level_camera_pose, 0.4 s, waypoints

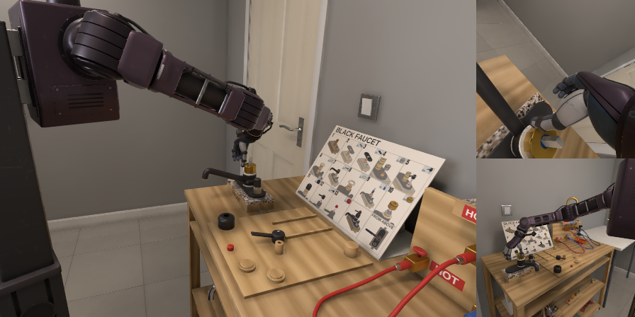R 19 342 1013, 0 100 -1, -51 1 86, 57, tips 26 4 104, 18 74 105, 3 74 106, -11 74 102, -23 76 91. Base. Camera 474, 1 31 95, 100 -3 0
R505586503500600499449501586057t500500500i500500500m500500500r500500500l500500500 B500500500

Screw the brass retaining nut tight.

R515586503500600500449500586050t478506500l500499500
